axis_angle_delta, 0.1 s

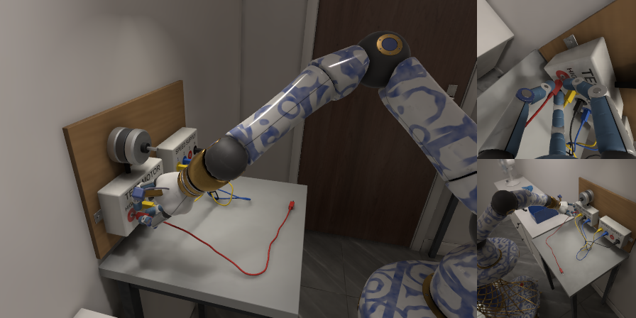R 661 213 125, 73 20 -66, 55 -74 38, 15, tips 0 -11 150, 18 10 147, -10 10 150. Camera 206 516 505, 52 -74 -43, -81 -58 2

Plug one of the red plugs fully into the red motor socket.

position: 0.3 0.0 -0.1; gripper: 0.0; thumb: 0.0 0.9 -0.4; index: 0.0 0.0 0.0; middle: 1.1 -1.3 -0.7
